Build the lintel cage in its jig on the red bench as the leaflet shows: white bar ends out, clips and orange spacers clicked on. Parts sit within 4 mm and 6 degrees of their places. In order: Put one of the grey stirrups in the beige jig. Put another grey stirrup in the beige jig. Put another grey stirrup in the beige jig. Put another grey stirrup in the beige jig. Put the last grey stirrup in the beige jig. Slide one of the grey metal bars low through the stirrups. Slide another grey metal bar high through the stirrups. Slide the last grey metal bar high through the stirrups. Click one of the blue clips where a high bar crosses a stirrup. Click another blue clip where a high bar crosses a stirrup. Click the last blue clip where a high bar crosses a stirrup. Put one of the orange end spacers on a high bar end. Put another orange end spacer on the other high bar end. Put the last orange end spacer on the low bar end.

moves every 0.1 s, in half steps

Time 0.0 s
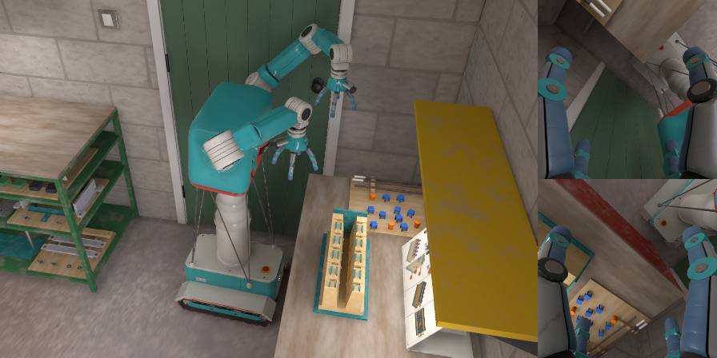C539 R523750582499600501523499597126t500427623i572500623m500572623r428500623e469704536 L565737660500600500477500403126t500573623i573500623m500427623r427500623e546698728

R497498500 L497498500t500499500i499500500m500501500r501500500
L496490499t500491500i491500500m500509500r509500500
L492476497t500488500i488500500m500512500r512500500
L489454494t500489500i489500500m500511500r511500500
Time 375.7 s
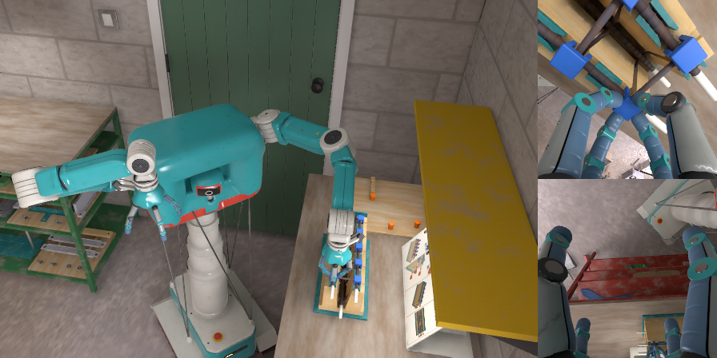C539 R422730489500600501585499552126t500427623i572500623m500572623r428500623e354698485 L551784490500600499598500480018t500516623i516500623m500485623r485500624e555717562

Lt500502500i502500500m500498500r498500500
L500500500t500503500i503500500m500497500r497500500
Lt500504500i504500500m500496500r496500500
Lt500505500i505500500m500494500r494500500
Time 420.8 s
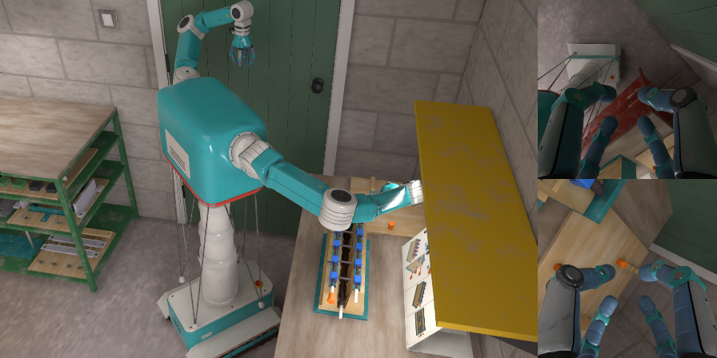C539 R600776570478570568524437574036t500475623i524500623m500525623r475500623e549726498 L474719714500600500521500598034t500523623i524500623m500476623r476500624e419698748

R508518552493480469500
R506520551493480469500
R505522549493480469500
R506522548496480469500
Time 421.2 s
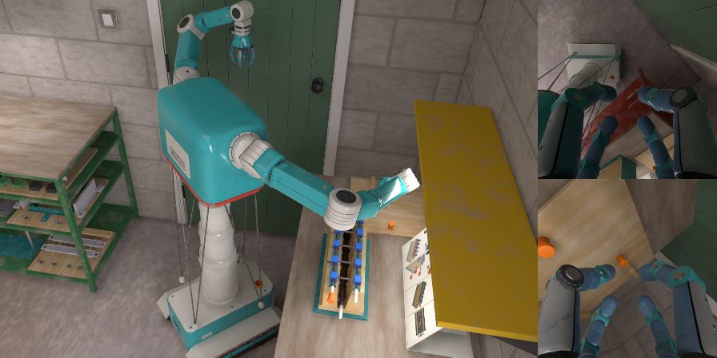C539 R602782582486578561497438578036t500475623i524500623m500525623r475500623e554730503 L474719714500600500521500598034t500523623i524500623m500476623r476500624e419698748

R506522548498482470500
R503524548498482470500
R503526545497482468500
R503526545497480468500
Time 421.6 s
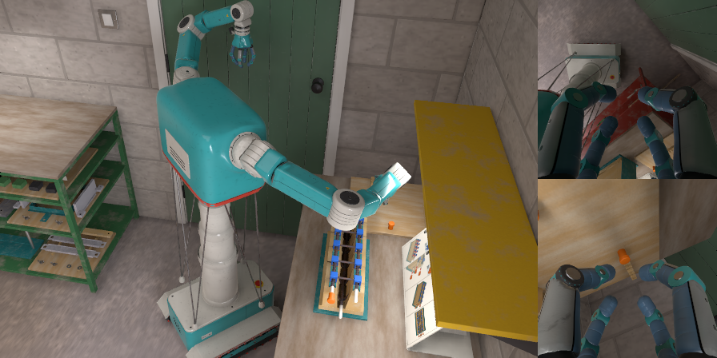C539 R604788592496581558472444577036t500475623i524500623m500525623r475500623e557735508 L474719714500600500521500598034t500523623i524500623m500476623r476500624e419698748

R504526544499480469500
R506526545498482470500
R504528546498482470500
R503536548498484473500
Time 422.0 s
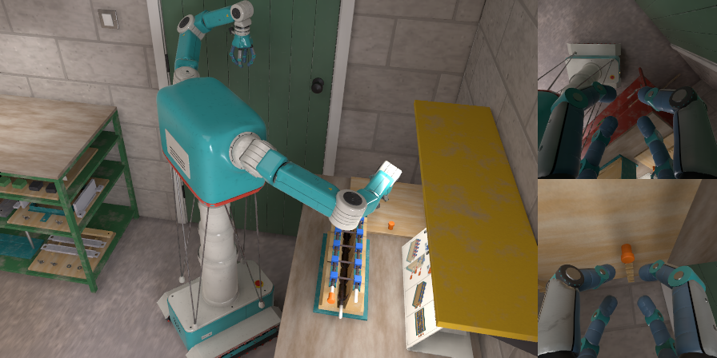C539 R605795602506582557449454572036t500475623i524500623m500525623r475500623e559740514 L474719714500600500521500598034t500523623i524500623m500476623r476500624e419698748

R503540548498486476500
R505534536499492484500
R503524522
R500512510
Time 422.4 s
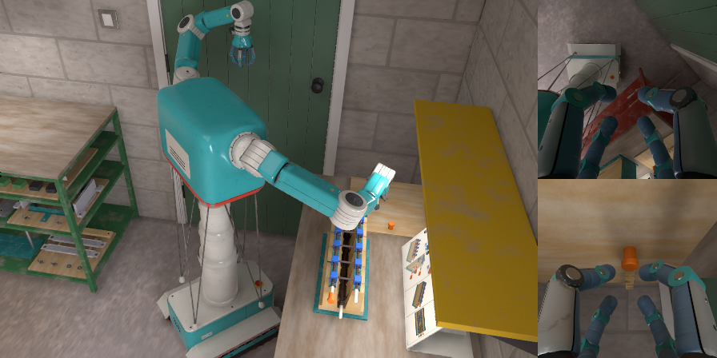C539 R606802609511582557441459570036t500475623i524500623m500525623r475500623e561746520 L474719714500600500521500598034t500523623i524500623m500476623r476500624e419698748

R500502500500500500500
hold
hold
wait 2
R497508508
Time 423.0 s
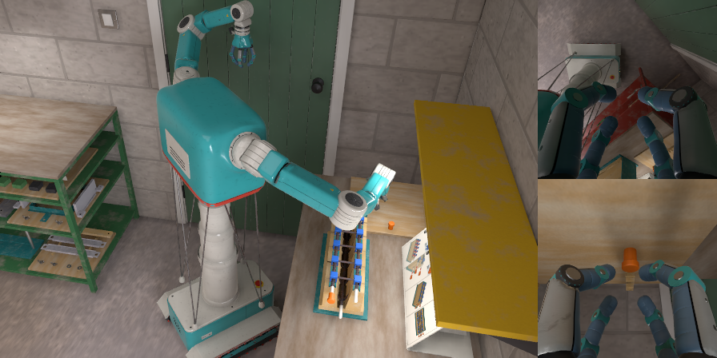C539 R607803609510582557441459570036t500475623i524500623m500525623r475500623e561747520 L474719714500600500521500598034t500523623i524500623m500476623r476500624e419698748

R496520515
R497530523
R499536527
R502532524
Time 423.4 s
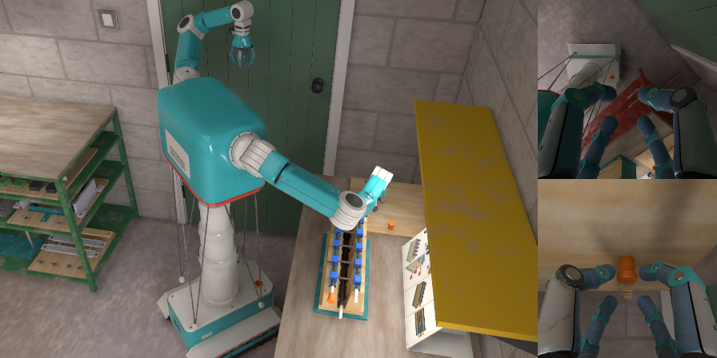C539 R606809614510582557441459570036t500475623i524500623m500525623r475500623e562751525 L474719714500600500521500598034t500523623i524500623m500476623r476500624e419698748

R502524517
R501512508
hold
hold
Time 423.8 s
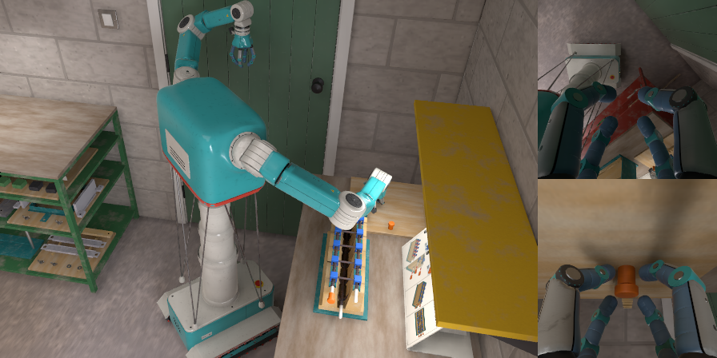C539 R607813616510582557441459570036t500475623i524500623m500525623r475500623e562754528 L474719714500600500521500598034t500523623i524500623m500476623r476500624e419698748

hold
hold
Rt500505500i496500500m500495500r505500500
hold
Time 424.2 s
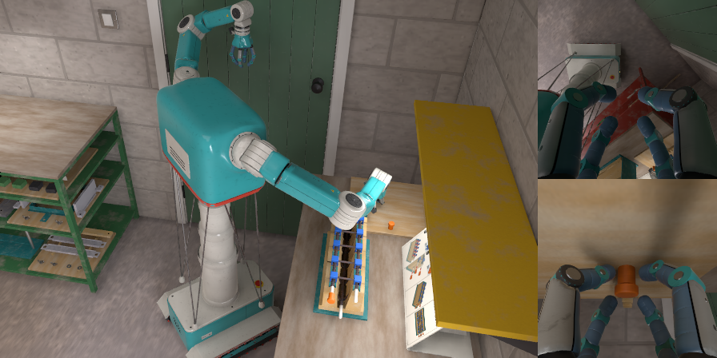C539 R607813616510582557441459570034t500476623i524500623m500524623r476500623e562754528 L474719714500600500521500598034t500523623i524500623m500476623r476500624e419698748

Rt500505500i496500500m500495500r505500500
Rt500505500i496500500m500494500r506500500
Rt500505500i496500500m500495500r505500500
Rt500505500i495500500m500494500r506500500
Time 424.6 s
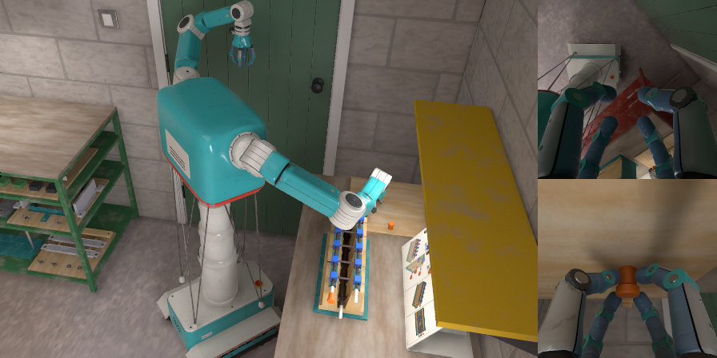C539 R607813616510582557441459570021t500483623i519500623m500517624r483500623e562754528 L474719714500600500521500598034t500523623i524500623m500476623r476500624e419698748

Rt500505500i495500500m500494500r506500500
Rt500499500i499500500m500499499r504500500
Rt500506497i492500496m500490495r509500495
Rt500512493i483500491m500481489r517500489
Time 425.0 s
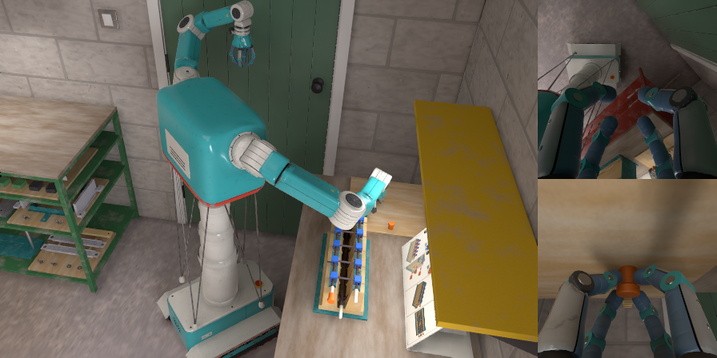C539 R607813616511582557441459570018t500484623i517500623m500516624r485500624e562754528 L474719714500600500521500598034t500523623i524500623m500476623r476500624e419698748

Rt500517490i478500486m500476485r523500485
Rt500515491i478500487m500478487r521500487
R499496502r520500488
R499494502i479500488
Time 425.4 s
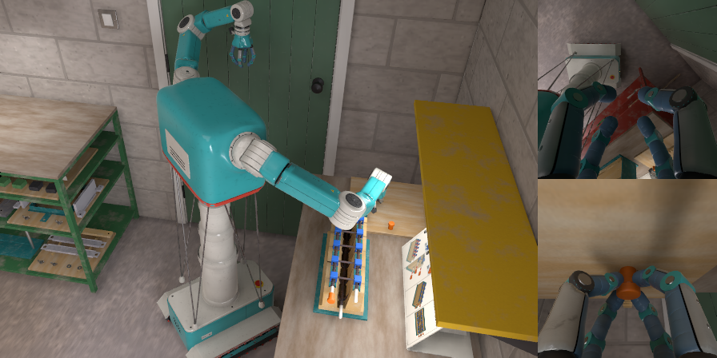C539 R607813616510582556441459570015t500486622i516500622m500514622r487500622e562754528 L474719714500600500521500598034t500523623i524500623m500476623r476500624e419698748

R498492499
hold
hold
hold
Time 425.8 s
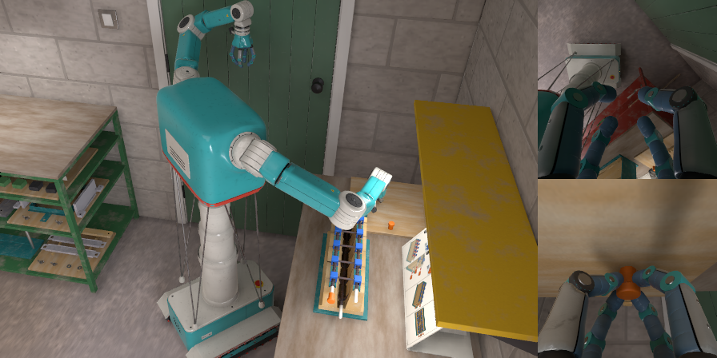C539 R607812616510582557441459570015t500486622i516500622m500514622r487500622e562753527 L474719714500600500521500598034t500523623i524500623m500476623r476500624e419698748

R499486502
R499472502
R498450499
R500430497
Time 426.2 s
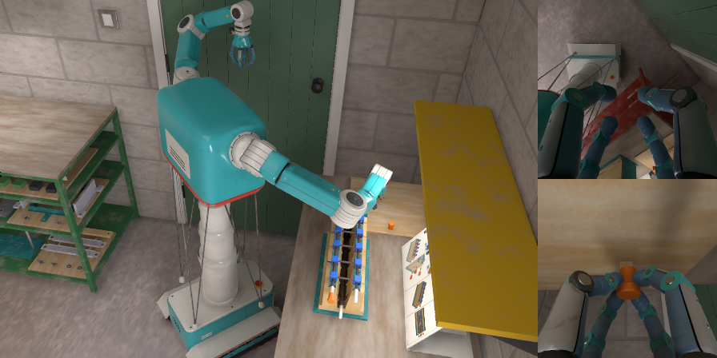C539 R607807616511582557441459570015t500486622i516500622m500514622r487500622e563750526 L474719714500600500521500598034t500523623i524500623m500476623r476500624e419698748

R500412500
R500402500
R500396500
R498402499
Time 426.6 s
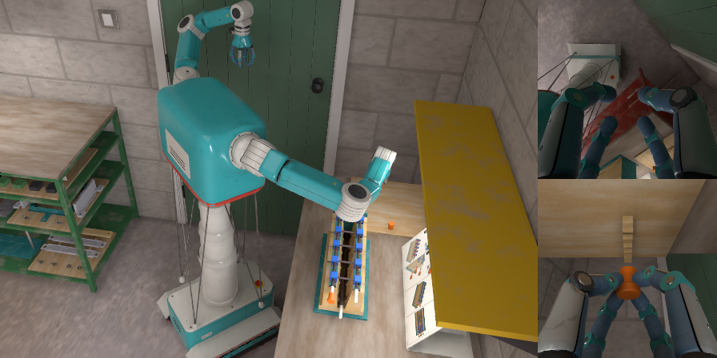C539 R607786616511582556441459570014t500486622i516500622m500514622r487500622e565741524 L474719714500600500521500598034t500523623i524500623m500476623r476500624e419698748

R498410499
R500422500
R500444500t500514492m501479488
R498466499i478499487m501479488r519499489
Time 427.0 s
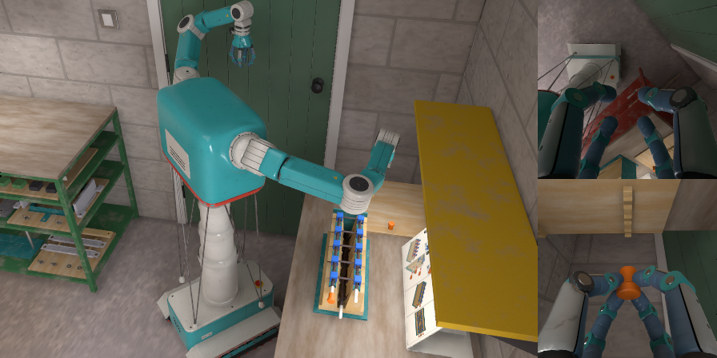C539 R607770616511582557441459570015t500486622i516500622m500514622r487500622e566733524 L474719714500600500521500598034t500523623i524500623m500476623r476500624e419698748

R498484499i478499487m501479488r519499489
R500494500i478499487m501479488r519499489
Ri479499487m502479488r519499489
Ri478499487m502479488r519499489
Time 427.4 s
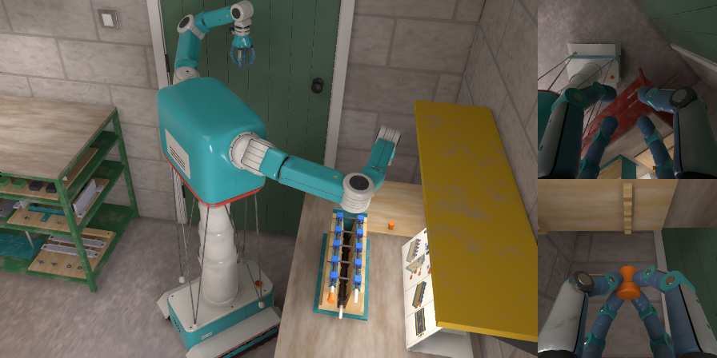C539 R607768616511582557441459570015t500486622i516500622m500514622r487500622e566733524 L474719714500600500521500598034t500523623i524500623m500476623r476500624e419698748

Ri478499487m502479488r519499489
Ri478499487m502479488r519499489 B492500496
Ri478499487m502479488r519499489 B478500490
Ri478499487m502479488r519499489 B465500485
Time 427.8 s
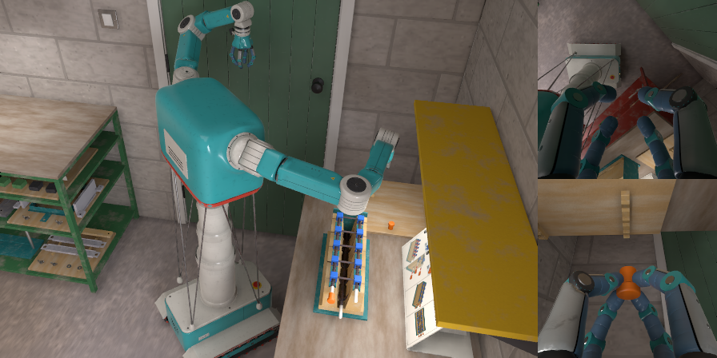C539 R604769612511582556443459571015t500486622i516500622m500514622r487500622e561733519 L473720712499600500523500597034t500523623i524500623m500476623r476500624e417698746

Ri478499487m502479488r519499489 B455500480
R495496496i478499487m502479488r519499489 B447500474
R500498497i478499487m502479488r519499489 B443499470
Ri478499487m502479488r519499489 B445499469
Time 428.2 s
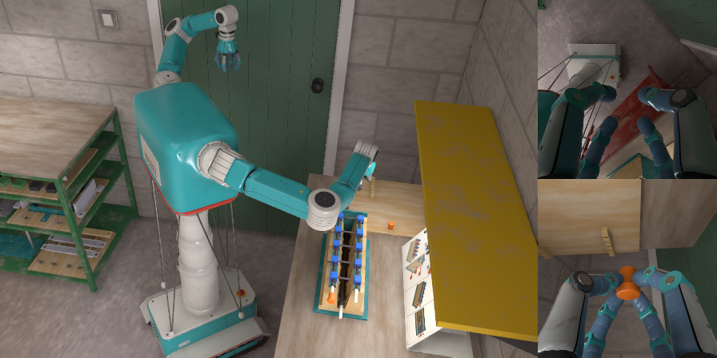C539 R583768592514582556446459574015t500486622i516500622m500514622r487500622e536732503 L458719699500600500528500596034t500523623i524500623m500476623r476500624e405698737

Ri478499487m502479488r519499489 L498498499 B451498469
Ri478499487m502479488r519499489 B461498472
Ri478499487m502479488r519499489 B474498474
Ri478499487m502479488r519499489 B488498480
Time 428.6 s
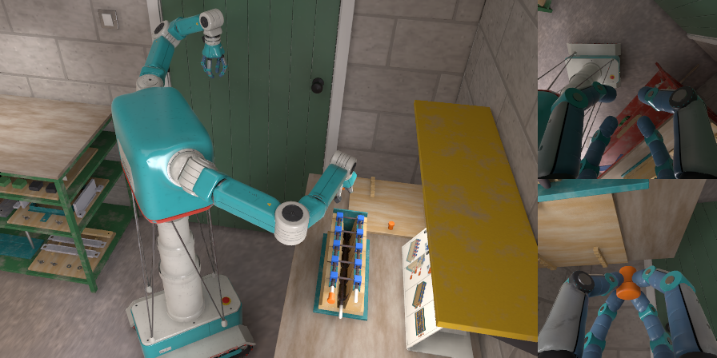C539 R567768576517582555450459576015t500486622i516500622m500514622r487500622e516732490 L447719689500600500533500595034t500523623i524500623m500476623r476500624e397698730

Ri478499487m502480488r519499489
R500498503i478499487m502480488r519499489 L499498502
Ri478499487m503480488r519499489
Ri478499487m503480488r519499489
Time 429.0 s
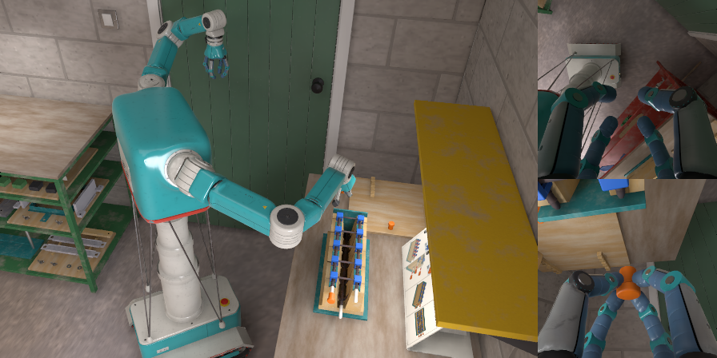C539 R567768573518582555452459577015t500486622i516500622m500514622r487500622e513733487 L449719689500600500535500594034t500523623i524500623m500476623r476500624e399698730

Ri478499487m503480488r519499489
Rt501514492i478499487m503480488r519498489 L502498501
Rt501514492i478498486m503480488r519498489
Rt501514492i478498486m503480488r519498489
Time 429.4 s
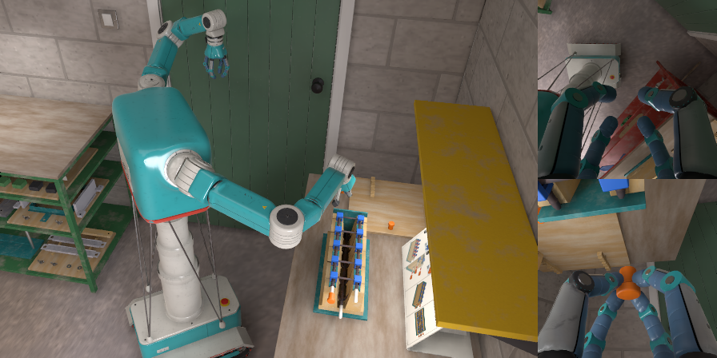C539 R567768573518582554452459578015t500486622i516500622m500514622r487500622e513732487 L450719689500600500535500594034t500523623i524500623m500476623r476500624e399698730

Rt501514492i478498486m503480488r519498489
Rt501514492i478498487m503480489r519498489 B500500499
Rt501514492i478498487m503480489r519498489 B502500491
Rt501514492i478498486m503480488r519498489 B505500476
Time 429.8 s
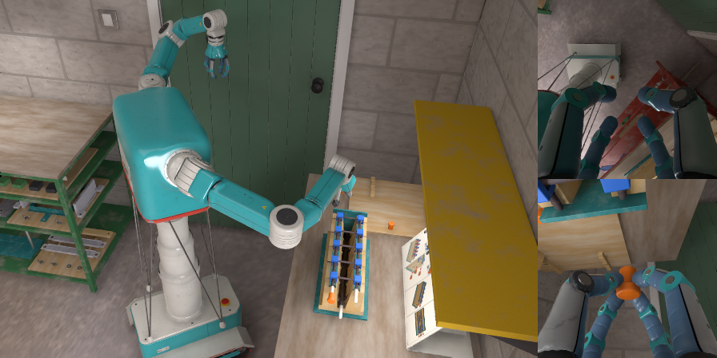C539 R567768572519582554453459578015t500486622i516500622m500514622r487500622e513732486 L451719689500600500536500593034t500523623i524500623m500476623r476500624e402698731

R498498496t501514492i478498486m503480488r519498489 B507499460
Rt501514492i478498486m503480488r519498489 L502498497 B510498450
Rt501514492i478498486m503480488r518498489 B512496444
R501498498t501514492i478498487m503480489r518498489 L503498500 B513495445
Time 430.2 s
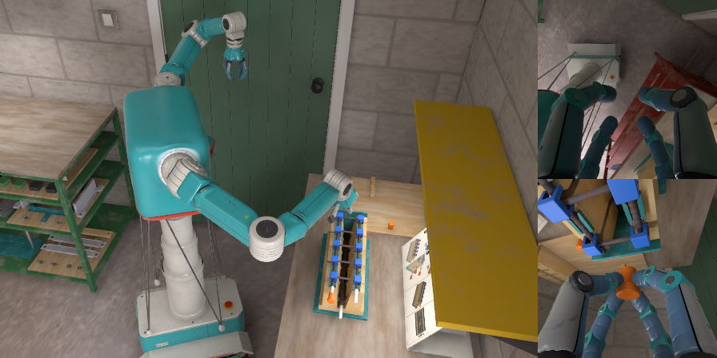C539 R566768548528582550467459585015t500486622i516500622m500514622r487500622e498732473 L472719683500600500551500586034t500523623i524500623m500476623r476500624e430698733

Rt501515492i478498487m503480489r518498489 B512493452
Rt501515492i478498487m503480489r518498490 B509491463
R499498502t501514492i478498487m503480489r518498490 B506489477
Rt501515492i478498487m503480489r518498490 B502487490
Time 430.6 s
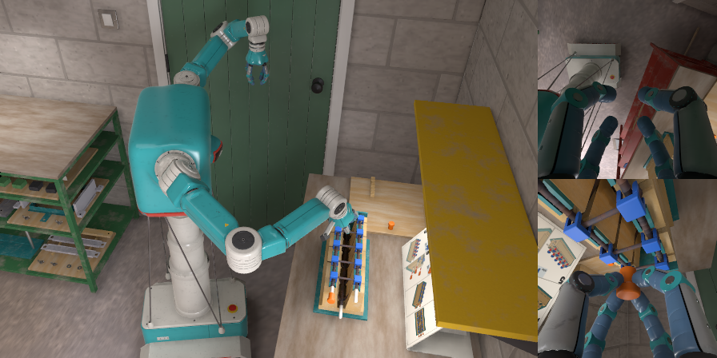C539 R564768529535582546479459589015t500486622i516500622m500514622r487500622e485732465 L490719676500600500563500577034t500523623i524500623m500476623r476500624e456698731

R498496503i478498486m503480488r518498489 L493498502
Ri478498486m503480488r519498489 L493496502
R497496500i478498486m503480488r519498489
Rt501515491i478498486m503480488r518498489
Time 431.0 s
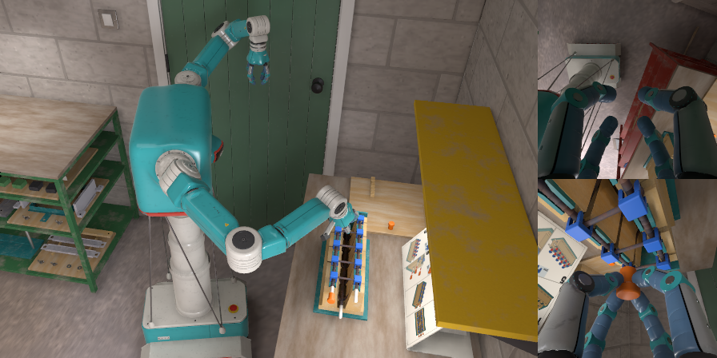C539 R564768529535582546479459589015t500486622i516500622m500514622r487500622e486732465 L490719677500600500563500578034t500523623i524500623m500476623r476500624e456698732

Ri478498487m503480489r518498490 L498498499
Rt501515491i478498486m503480489r518498489
Rt501515492i478498487m503480489r518498490
Ri478498486m503480488r518498489
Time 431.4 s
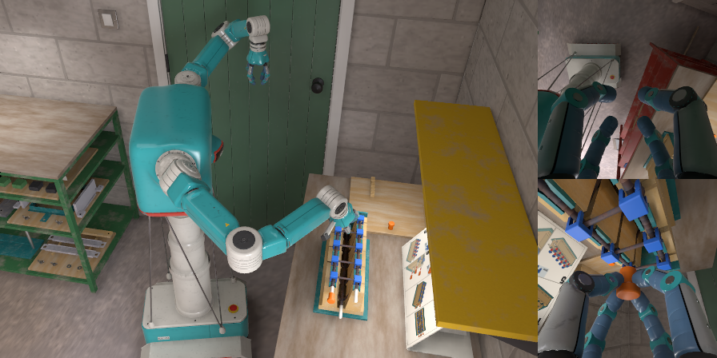C539 R564768529535582546479459589014t500486622i516500622m500514623r487500622e486732465 L490719676500600500563500578034t500523623i524500623m500476623r476500624e456698732

Rt501515492i478498487m503480489r518498490
Rt501515491i478498486m503480489r518498489
Rt501515491i478498486m503480489r518498489 B504500498
Rt501515491i478498486m504480488r518498489 B515500493
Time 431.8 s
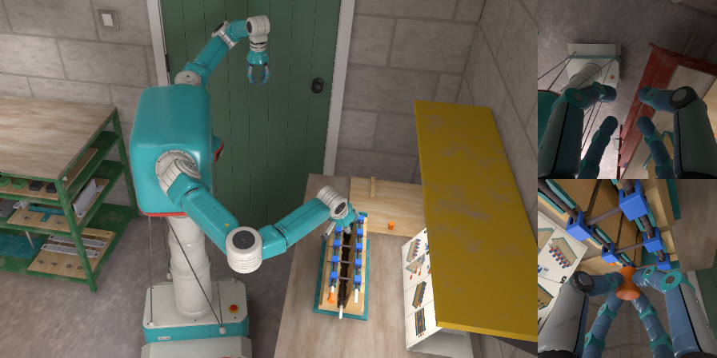C539 R565768530535582546479459589015t500486622i516500622m500514623r487500622e488732465 L490719677500600500563500578034t500523623i524500623m500476623r476500624e457698732

Rt501515492i478498487m504480489r518498490 B527500485
Rt501515492i478498487m504480489r518498490 B539500484
Ri478498487m504480489r518498490 B548500486
Rt501515491i477498486m504480489r518498490 B551499483
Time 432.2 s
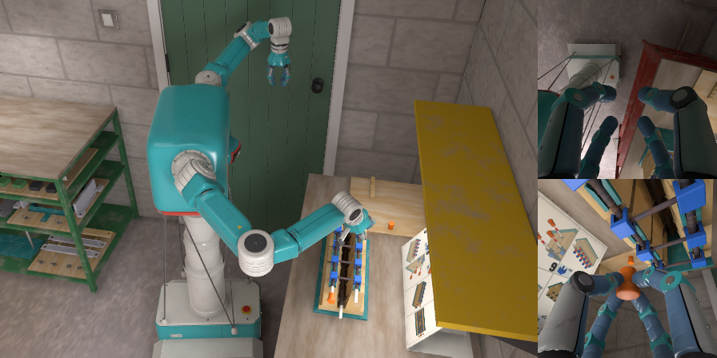C539 R578768521538582543485459590015t500486623i516500622m500514623r487500622e496733462 L513719673500600500568500573034t500523623i524500623m500476623r476500624e484698730

Rt501515491i477498486m504480489r518498490 B549499484
Rt501515491i478498486m504480489r518498490 B540498491
Rt501515491i478498486m504480489r518498489 B527498499
Rt501515491i478498486m504480489r518498489 B512497510
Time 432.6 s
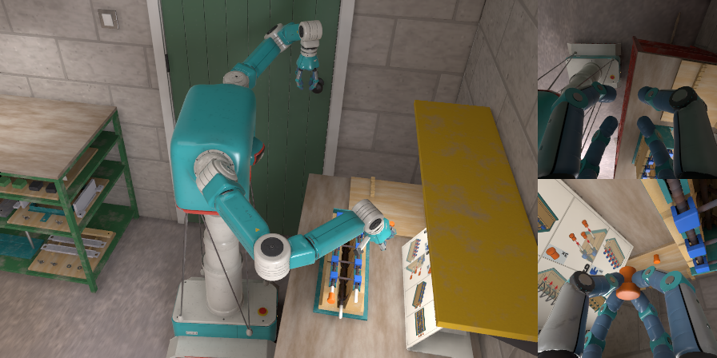C539 R591769513540582541491459591014t500486622i516500622m500514623r487500622e504732460 L537720669499600500573500569034t500523623i524500623m500476623r476500624e510698728

Rt501514492i478498487m504480489r518498490
Rt501514492i478498487m504480489r518498490
Rt501515492i478498487m504480489r518498490
Rt501514492i478498487m504480489r518498490
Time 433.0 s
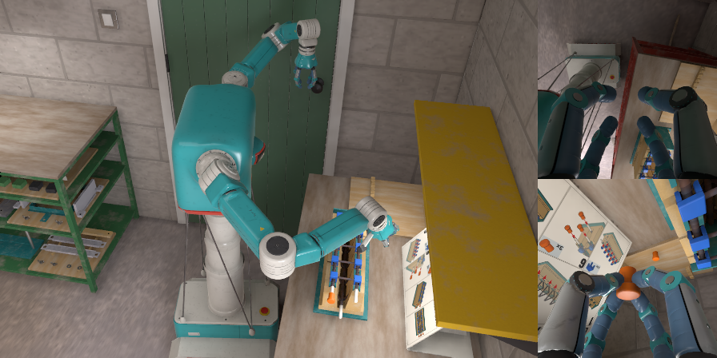C539 R593768516540582542489459591014t500486622i516500622m500514623r487500622e508732460 L535719670500600500571500570034t500523623i524500623m500476623r476500624e508698729

Rt501514492i477498486m504480489r518498490
Rt501514492i478498487m504480489r518498490
Rt501514492i478498487m504480489r518498490
Rt501514492i478498487m504480489r518498490
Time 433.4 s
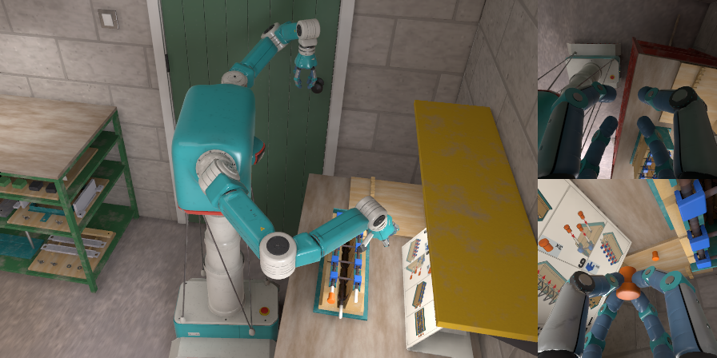C539 R593768516540582542489459591014t500486622i516500622m500514623r487500622e508732461 L535719670500600500571500570034t500523623i524500623m500476623r476500624e508698729

Rt501514492i478498487m504480489r518498490
R497496498t501514492i478498487m504480489r518498490 B500500500
R493498489506506505500t501514492i478498487m504480489r518498490
R490500480513512513500t501514492i478498487m504480489r518498490
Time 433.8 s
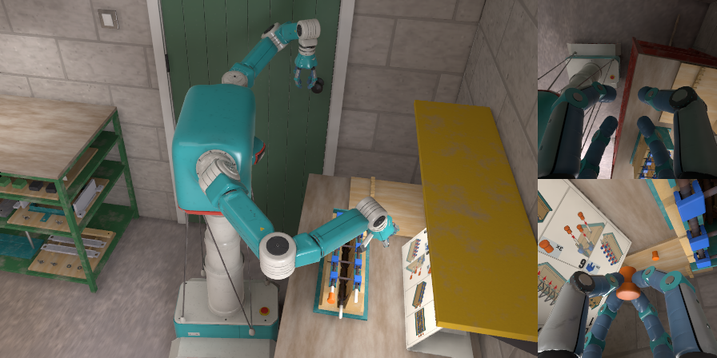C539 R592768515539582542491457590014t500487622i516500622m500514623r487500622e507732460 L535719670500600500571500570034t500523623i524500623m500476623r476500624e508698729

R485500471517516518500t501514492i477498486m504480489r518498490
R481502465520520520500t501514492i478498487m504480489r518498490
R481502465522522520500t501514492i478498487m504480489r518498490
R483502464522522520500t501514492i478498487m504480489r518498490
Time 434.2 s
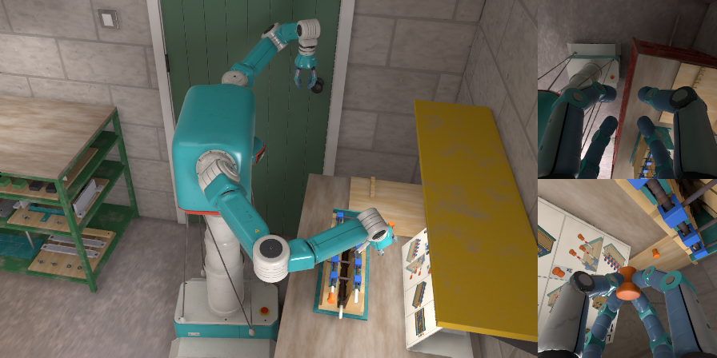C539 R589769508534580549511444582014t500487622i516500622m500514623r487500622e503733458 L535719670500600500571500570034t500523623i524500623m500476623r476500624e508698729

R481502465521520522500t501514492i478498487m504480489r518498490
R481502465521520522500t501514492i478498487m504480489r518498490
R481500465521520522500t501514492i478498487m504480489r518498490
R483500467520520520500t501514492i478498487m504480489r518498490
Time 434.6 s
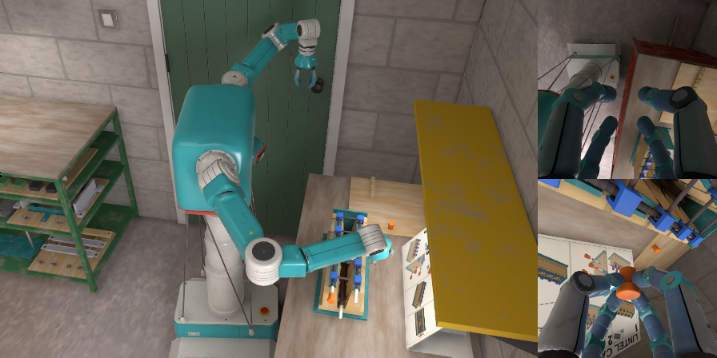C539 R585769501530576557533435569014t500486622i516500622m500514623r487500622e498733455 L535719670500600500571500570034t500523623i524500623m500476623r476500624e508698729

R485500468518520522500t501514492i478498487m504480489r518498490
R485500468520520523500t501514492i477498486m504480489r518498490
R485500471520520523500t501514492i478498487m504480489r518498490
R486500472517520523500t501514492i478498487m504480489r518498490
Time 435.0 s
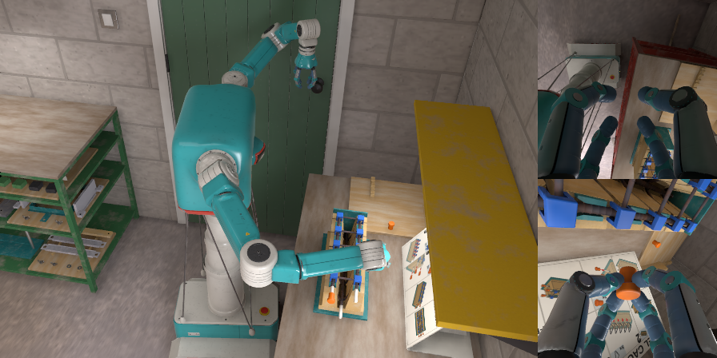C539 R581770494527572564554434552014t500487622i516500622m500514623r487500622e495733454 L535719670500600500571500570034t500523623i524500623m500476623r476500624e507698729

R486498472517520523500t501514492i478498487m504480489r518498490
R486498472517522523500t501514492i478498487m504480489r518498490
R486496472517522523500t501514492i477498486m504480489r518498490
R487496475517520523500t501514492i478498487m504480489r518498490
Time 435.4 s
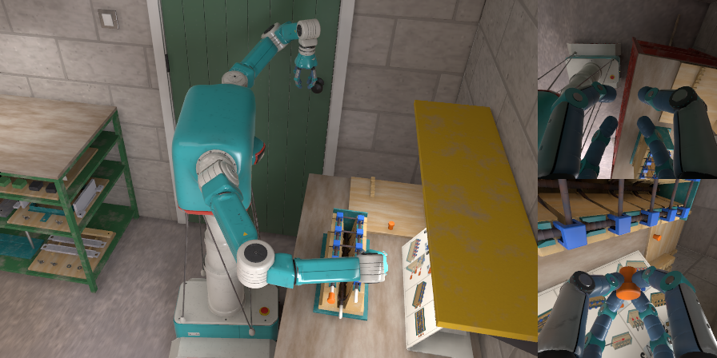C539 R579770488525568569573440533014t500486622i516500622m500514623r487500622e493732453 L535719670500600500571500570034t500523623i524500623m500476623r476500624e507698729

R487498475518520526500t501514492i478498487m504480489r518498490
R488500473518520526500t501514492i478498487m504480489r518498490
R488502473517520523500t501514492i478498487m504480489r518498490
R485504473518520522500t501514492i478498487m504480489r518498490
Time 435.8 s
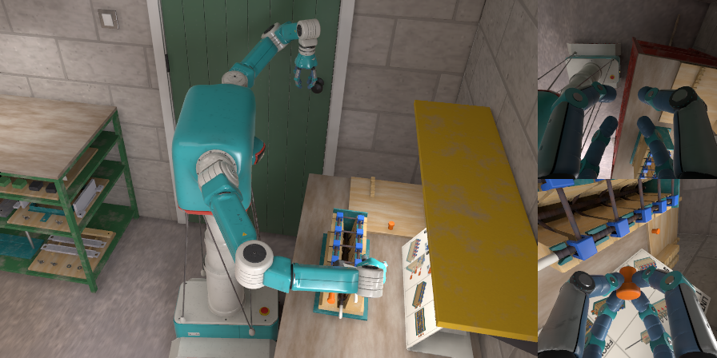C539 R576770482524562574587452513014t500486622i516500622m500514623r487500622e492732453 L535719670500600500571500570034t500523623i524500623m500476623r476500624e507698729

R484504472518520522500t501514492i478498487m504480489r518498490
R485508471520522523500t501514492i478498486m504480489r518498490
R483512469520522523500t501514492i478498487m504480489r518498490
R483514469518520522500t501514492i478498487m504480489r518498490
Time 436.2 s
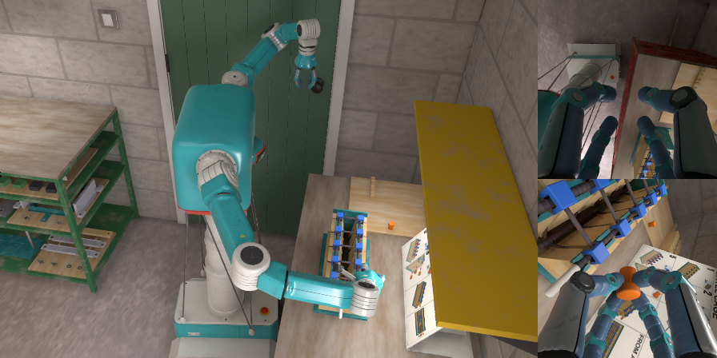C539 R573772476526555579594468491014t500486622i516500622m500514623r487500622e490734452 L535719670500600500571500570034t500523623i524500623m500476623r476500624e507698729

R483516467520520520500t501514492i478498487m504480489r518498490
R480518467522522520500t501514492i478498487m504480489r518498490
R480520467522522520500t501514492i478498487m504480489r518498490
R482522468521520519500t501515491i478498487m504480489r518498490
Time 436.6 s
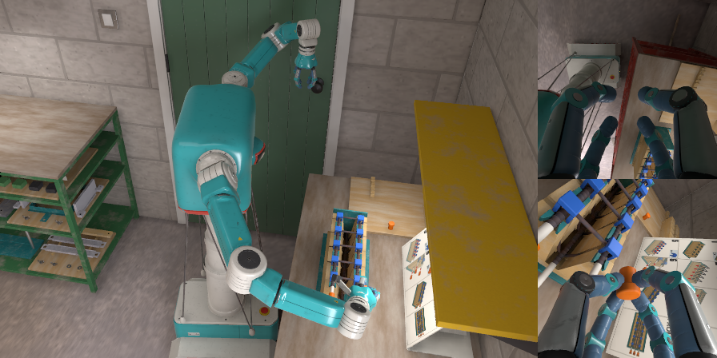C539 R569776468531546583595486472014t500487622i516500622m500514623r487500622e487737452 L535719670500600500571500570034t500523623i524500623m500476623r476500624e507698729

R482522468521520519500t501514492i478498487m504480489r518498490
R482522468522522520500t501514492i478498487m504480489r518498490
R481530472521522519500t501514492i478498487m504480489r518498490
R482538478518518516500t501514492i478498487m504480489r518498490
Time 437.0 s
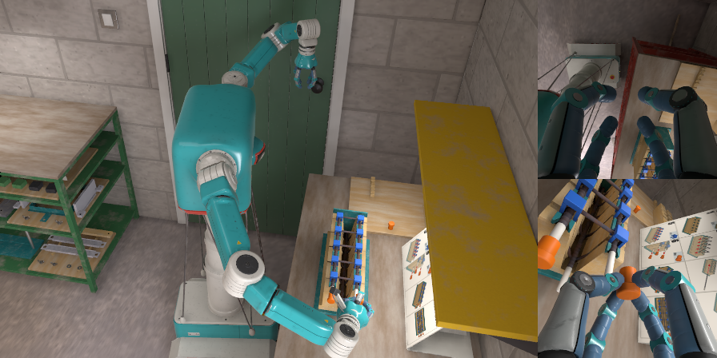C539 R566782462539537584590506456014t500486622i516500622m500514623r487500622e485741452 L535719670500600500571500570034t500523623i524500623m500476623r476500624e507698729

R490536490511510509500t501514492i478498487m504480489r518498490
R497528500505504504500t501514492i478498487m504480489r518498490
R500514503502502501500t501514492i478498487m504480489r518498490
Rt501514491i478498486m504480488r518498490
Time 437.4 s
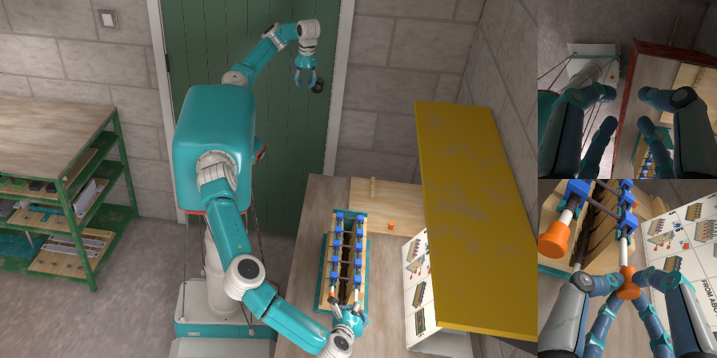C539 R565788460541534584587512452014t500487622i516500622m500514623r487500622e486745453 L535719670500600500571500570034t500523623i524500623m500476623r476500624e507698729

Rt501515491i478498487m504480489r518498490
Rt501514492i478498487m504480489r517498490
R499498502t501515492i478498487m504480489r517498491
R496502502497500500500t501515492i478498487m504480489r517498491
